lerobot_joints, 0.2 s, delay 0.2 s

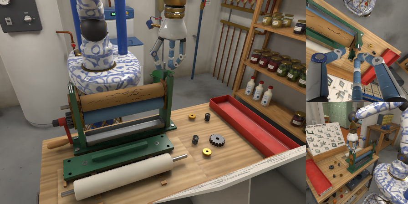R joints 17 18 53 106 -16 64 -48, 423 183 255, 0 -1 -100, 1 100 -1, 23, tips 0 -40 147, 8 5 147, -8 5 147. Torso joints 584. Base. Camera 987 -124 519, -77 34 -54, 39 92 2
{"j1.pos": 17.2, "j2.pos": 17.9, "j3.pos": 52.7, "j4.pos": 106.1, "j5.pos": -16.1, "j6.pos": 64.2, "j7.pos": -48.1, "grip.pos": 16, "thumb_x.pos": 0.0, "thumb_y.pos": -39.7, "thumb_z.pos": 146.6, "index_x.pos": 8.0, "index_y.pos": 4.7, "index_z.pos": 146.6, "middle_x.pos": -8.4, "middle_y.pos": 5.0, "middle_z.pos": 146.6, "t1.pos": 584.2, "forward.pos": 0.0, "left.pos": 0.0, "turn_left.pos": 0.0}

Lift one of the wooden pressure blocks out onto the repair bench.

{"j1.pos": 17.5, "j2.pos": 18.3, "j3.pos": 52.6, "j4.pos": 107.3, "j5.pos": -16.0, "j6.pos": 62.0, "j7.pos": -48.2, "grip.pos": 16, "thumb_x.pos": 0.0, "thumb_y.pos": -39.8, "thumb_z.pos": 146.6, "index_x.pos": 8.2, "index_y.pos": 4.9, "index_z.pos": 146.7, "middle_x.pos": -8.4, "middle_y.pos": 4.9, "middle_z.pos": 146.5, "t1.pos": 584.2, "forward.pos": 0.0, "left.pos": 0.0, "turn_left.pos": 0.0}
